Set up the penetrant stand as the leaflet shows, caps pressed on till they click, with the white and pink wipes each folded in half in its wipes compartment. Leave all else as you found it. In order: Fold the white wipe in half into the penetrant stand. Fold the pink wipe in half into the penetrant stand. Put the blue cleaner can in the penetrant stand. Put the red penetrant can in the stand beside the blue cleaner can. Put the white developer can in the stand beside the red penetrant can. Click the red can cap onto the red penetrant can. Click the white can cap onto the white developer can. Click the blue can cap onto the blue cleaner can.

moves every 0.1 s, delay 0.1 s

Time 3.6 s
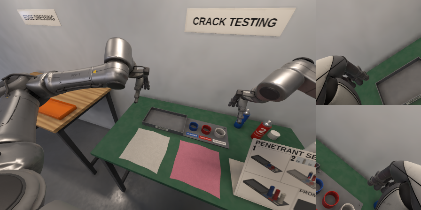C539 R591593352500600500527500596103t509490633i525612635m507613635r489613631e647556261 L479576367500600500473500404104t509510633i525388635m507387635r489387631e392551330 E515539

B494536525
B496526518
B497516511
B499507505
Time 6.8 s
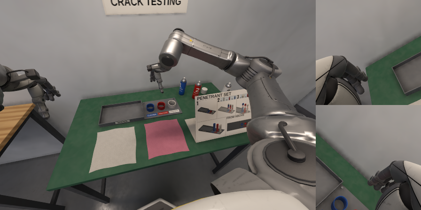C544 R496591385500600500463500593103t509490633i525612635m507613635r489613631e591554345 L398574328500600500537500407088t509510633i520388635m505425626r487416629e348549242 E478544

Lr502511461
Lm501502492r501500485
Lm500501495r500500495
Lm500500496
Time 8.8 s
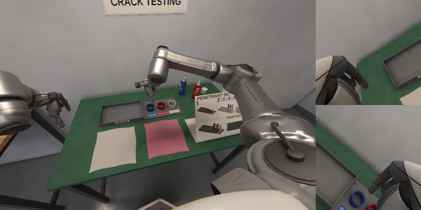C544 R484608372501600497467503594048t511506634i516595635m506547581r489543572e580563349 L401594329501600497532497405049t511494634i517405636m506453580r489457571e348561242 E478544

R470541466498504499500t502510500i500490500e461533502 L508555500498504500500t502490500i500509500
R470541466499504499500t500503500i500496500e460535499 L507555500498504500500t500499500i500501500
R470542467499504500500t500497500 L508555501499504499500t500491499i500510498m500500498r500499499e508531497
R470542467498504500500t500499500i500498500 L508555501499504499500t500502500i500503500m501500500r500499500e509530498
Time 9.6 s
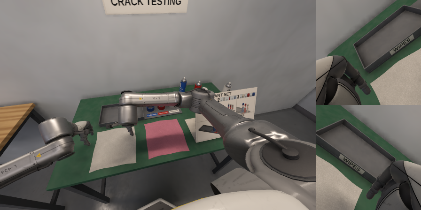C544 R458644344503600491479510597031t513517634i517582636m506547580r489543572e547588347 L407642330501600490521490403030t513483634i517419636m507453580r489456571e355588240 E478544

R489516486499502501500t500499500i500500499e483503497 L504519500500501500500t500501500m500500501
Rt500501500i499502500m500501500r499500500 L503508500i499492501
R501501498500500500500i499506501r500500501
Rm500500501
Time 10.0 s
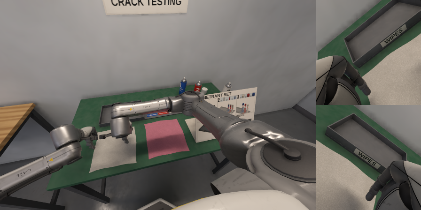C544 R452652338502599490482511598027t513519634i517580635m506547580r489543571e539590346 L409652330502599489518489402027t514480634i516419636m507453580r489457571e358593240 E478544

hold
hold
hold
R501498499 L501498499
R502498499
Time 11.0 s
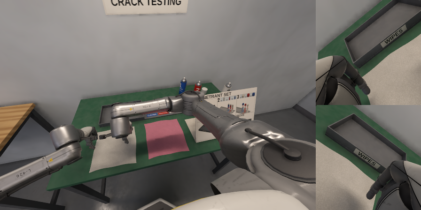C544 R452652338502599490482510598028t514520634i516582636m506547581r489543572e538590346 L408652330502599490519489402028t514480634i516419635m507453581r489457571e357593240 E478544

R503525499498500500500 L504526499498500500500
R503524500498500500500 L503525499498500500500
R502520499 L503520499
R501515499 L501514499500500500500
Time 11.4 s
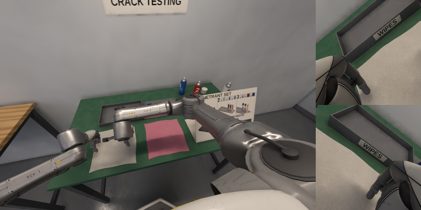C544 R453662338503599487482514597028t514520634i516582636m506547581r489543572e539594344 L410662330502599486518486403028t514480634i516419635m507453581r489457571e360598240 E478544

R501508499e501507496 L501507499
L501502499
hold
hold
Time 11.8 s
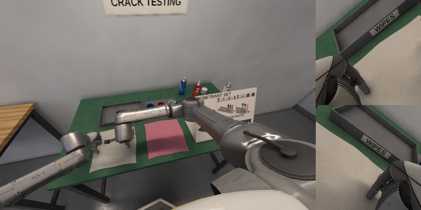C544 R452665338502599487482513597027t514520634i516582635m506547580r489543572e539596343 L409666330502599487518486403028t514480634i516419635m507453581r489457571e361600240 E478544

R502502499500500500500 L501501499500500500500i500500501
R502501499501500500500 L501501498501500500500
R502501498501500500500 L502501497502500500500
R502501496501500500500 L502501496i500499500
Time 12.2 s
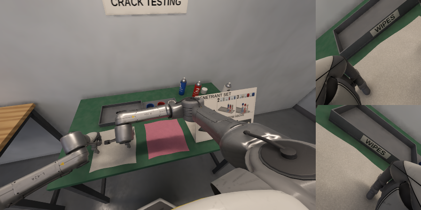C544 R452665338502599489482512598027t514520634i516581635m506547580r489543572e540596343 L409665330502599488518488402028t514480634i516419636m507453581r489457571e361601239 E478544

R502501495 L502501495500500500500
R502501494i500499500 L502501494i501500500
R503501492 L502501491
R504501490i500496499 L503501489i501503500
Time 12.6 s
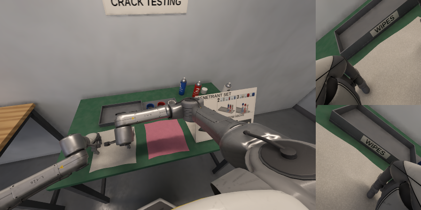C544 R453665337502600490482510598029t514520634i516585636m506547580r489543572e539597342 L410665328502599490518490402030t514480634i516415636m507453581r489457571e361601237 E478544

R503501489i500495499 L503501489i501506500
R503501489 L503501489i501507499
R503500491i501495500 L502501491i501507499
R502500493 L502501493i501507499
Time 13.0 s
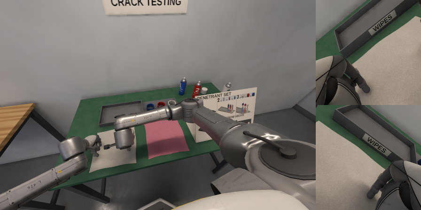C544 R453666333502599490482510598028t514520634i516583635m506547580r489543572e539598342 L411665325502599490518490402030t514480634i516415636m507453581r489457571e361602234 E478544

Li500505500
L501501497
hold
Ri500496500
R501500498 L500500498
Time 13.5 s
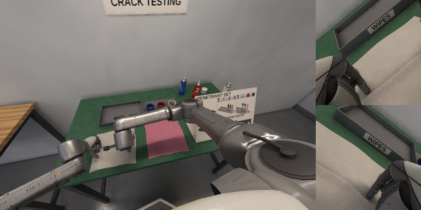C544 R454666332502599490482510598028t514520634i516582635m506547580r489543572e539598342 L411666323502599490518490402028t514480634i517419635m507453581r489457571e360602233 E478544

R501497499 L500497500
R501494502 L500494503
R500494507i500499500 L500494507i500499500
R499498510i500502500 L500497510i499497500
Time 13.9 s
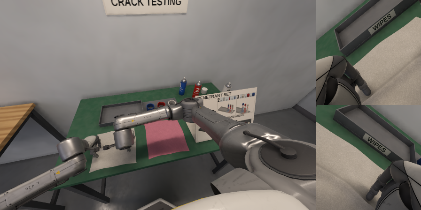C544 R454664333502599489482511598026t514520634i516579635m506547580r489543572e539597342 L411664324502599489518489402027t514480634i517422635m507453581r489457571e360601234 E478544

R500503507 L500502507e501499508
R501505503i500502500 L500505502e501500504
R501503499 L500504499i500499500
L501501497
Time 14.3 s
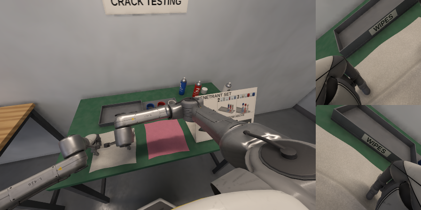C544 R453665335502599489482511598027t514520634i517580635m506547580r489543572e539597342 L410665327502599489518489402028t514480634i516419635m507453581r489457571e361601236 E478544

R502501495i500501500 L502501494
R502501491 L503501491
R503501489 L503501489
R503501489i500497500 L503501488i501504500
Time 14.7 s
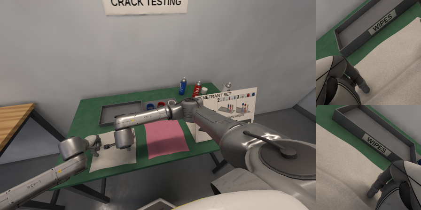C544 R453665333502599490482510598029t514520634i516585635m506547580r489543572e539597342 L411665325502599490518490402030t514480634i516415635m507453581r489457571e361601235 E478544

R503501492i500496500e498499500 L502501491
R502501495e498498501 Li501505500
Ri500495500 Li500505500
Ri500494500 Li500505500
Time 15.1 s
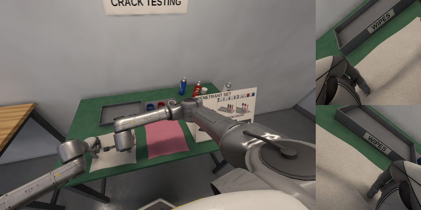C544 R454665331502600490482510598029t514520634i516585635m506547580r489543572e538597342 L411665323502599490518490402029t514480634i516416636m507453581r489457571e360601233 E478544

Rt500498500i501496500 L501501498500500500500t499502500i500503500
R501499497501500500500e497497501 L501499498501500501500
R501497497503500501500e495492503 L502498497502500501500
R501497498503500501500t500499500i500499500e494491504 L502498498504500501500i500500499
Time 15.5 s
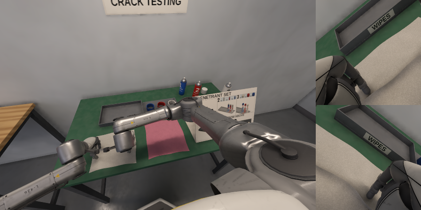C544 R454665331501600492482508598029t513519634i517582635m506547580r489543572e538596342 L411665322501600491518491402029t513482634i516419636m507453581r489457571e360602232 E478544

R502499499503500500500t500501500i499498500e494492504 L501499499504500501500t500499501i500503500
R501500500504500500500t501504500i500495500e493492503 L501500501504500500500t501496500i500505500
R500501502504500501500i500495500e493491503 L501500503504500500500t501495500i500504500
R500501503504500501500t501504500i500495500e493491503 L501501503504500501500t501495500i500505500
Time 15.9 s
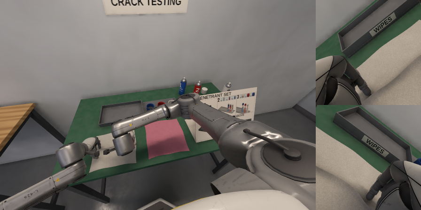C544 R454665331501600497482503598026t514521634i516579636m506547580r489543572e535593344 L411665323501600497518497402026t514480634i516422636m507453581r489457571e361603230 E478544

R501501503504500501500t501503500i500495500e494493502 L500501503504500501500t501496500i500505500
R501500503t501503500i500495500e496495501 L500500504t501496500
R501500503t501503501i500495500 L500500505t501496500i500505500
Rt501503501i500495500 Lt501496500i500505500
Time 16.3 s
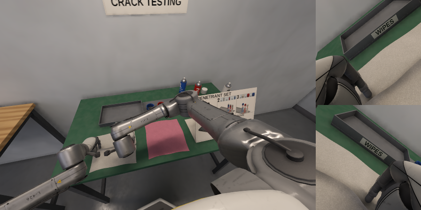C544 R454666333499600501482498598019t514524634i517573636m506547580r489543572e533590345 L411666325500600501518501402018t514475634i517427636m507453581r489457571e362605229 E478544

Rt501504500i500495500 Lt501496500i500505500
Rt501506500i500494500 Lt501496500i500505500
R501499499t501506500i500494500 Lt501496500i500505500
Ri500494500e497497501 Lt500496500i500505500
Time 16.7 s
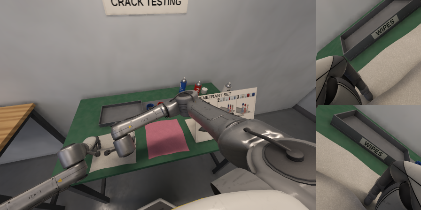C544 R454666333499600501482499598011t515530634i517567636m506547580r489543572e533589345 L410666325500600501518501402011t515470634i517433636m507453581r489457571e362605229 E478544

R501499500501500500500t501505500i501494500e495494502 L501499499501500501500t501496500i501506500
R501499500t501505500i501494500e494491503 Lt501496500i501506500
Rt501505500i501494500e494492502 Lt501496500i501506500
Rt501505500i501494499 Lt501496500i501506500
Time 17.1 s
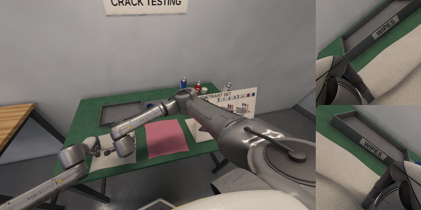C544 R454666333500600502482498598001t516536634i518560636m506547580r489543572e531587346 L410666325499600502518502402003t516465634i518440636m507453581r489457571e362605229 E478544

Rt501505500i501494499 Lt501496500i501506499
R501499499501500500500t501505500i501494499 L502499500501500500500t501496500i501506498
Rt501505500i500496499 Lt500496500i500505498
Rt501506500i500496499 Lt501496500i500503499
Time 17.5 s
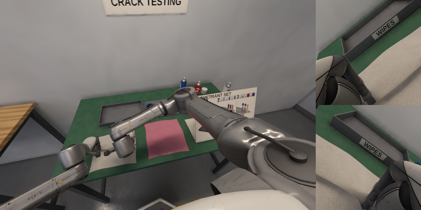C544 R453666333500600503482497598000t517540635i519556636m506547580r489543572e530586346 L410666326499600503518503402000t517461634i519445635m507453581r489457571e362605229 E478544

Rt501507500i499499500 L501499499t501495500
Rt501507499i500499500 Lt501494500
Rt502516495i502486495m500500498r500500498 Lt501493499
R502500500t503527488i505473488m500500496r500500497 Lt501494499
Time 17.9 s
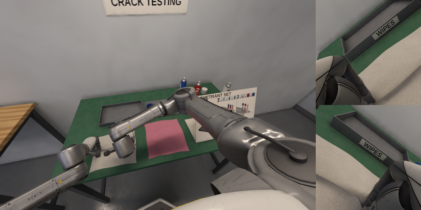C544 R453666333500600503482497598000t517542636i518558636m506547580r489543572e530586346 L410666326499600503518503402000t517460635i518444636m507453581r489457571e362605229 E478544

Rt505536482i508464481r500500497 Lt501490497i501507498m500500499
Rt505536482i507466481m500500497r500500497 Lt503478492i504519492m500500497r500499498
Rt505536482m500500497r500500497 Lt504467485i506530485m500500496r500500497
Rt505536482m501500497r500500497 Lt505464482i507533482r500500497
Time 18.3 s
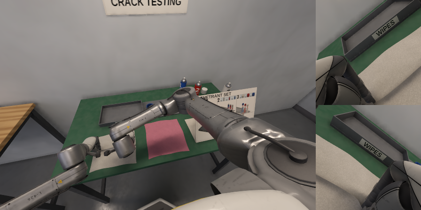C544 R454666333500600503482497598000t517542635i518556636m506547576r489543568e530586346 L410666326499600503518503402000t517459635i518445636m507453579r489456570e362605229 E478544

Rt505536483m501500497r500500497 Lt505464483m500500497r500500497
R501499499t505536483m500500497r500501497 Lt505465483m500500497r500500497
R501491499t505536483m500500497r500501497 L501491499t505465483m500500497r500500497
R501482499t505536483m500500497r500501497 L501480499t505465483m500500497r500499497
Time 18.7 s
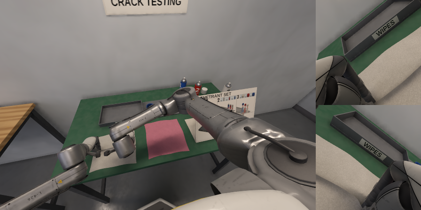C544 R454665333500600503482497598000t517542635i518556636m507547572r489544564e530586346 L410666325499600503518503402000t517458635i518445635m507453575r489457566e362605229 E478544

R501476500t505536483m500500497r500501497 L501475500t505465483m500500497r500499497
R501477499t505536483m500501497 L502476500t505465483m500500497r500499497e493487507
R501485500t505536483r500501499 L501485499t505465483m500500497r500499497
R501494499t505536483m500502499r500502499 L501493500t505465483m500500497
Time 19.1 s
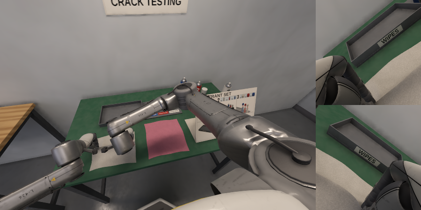C544 R454656333499600503482497598000t517542635i518556636m507547569r489545561e530581348 L410656325499600503518503402000t517458635i518445635m507453571r489455562e359601230 E478544

Rt505536483 Lt505465483m500499497r500499498
Rt505536483 Lt505465483r500498499
Rt505536483 Lt505465483m500499499
Rt505536483 Lt505465483r500499500
Rt505536483 Lt505465483
Rt505536483 L502500499t505465483
Rt505536483 Lt505465483
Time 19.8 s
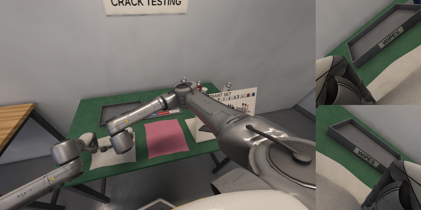C544 R454656333500600503482497598000t517542635i518556636m507549568r489547560e530580348 L410656326499600503518503402000t517458635i518445635m507452568r489453560e359600230 E478544

Rt505536483 Lt505465483
Rt505536483 Lt505465483
Rt505536483 Lt505465483
Rt505536483 Lt505465483
Rt505535483 Lt505465483
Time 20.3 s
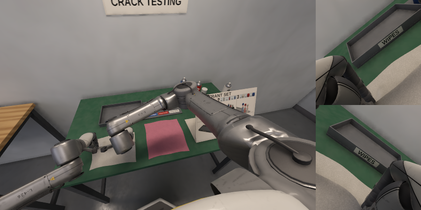C544 R453656333500600503482497598000t517543635i518556636m507549568r489547560e530580348 L411656326499600503518503402000t517458635i518445635m507452568r489453560e359600230 E478544

Rt505536483i507465481 Lt505465483
R502497500t505536483 L501497499t505465483
R502487500t504536483 L502487499t505465483
R501475500t504536483 L502475500t505465483
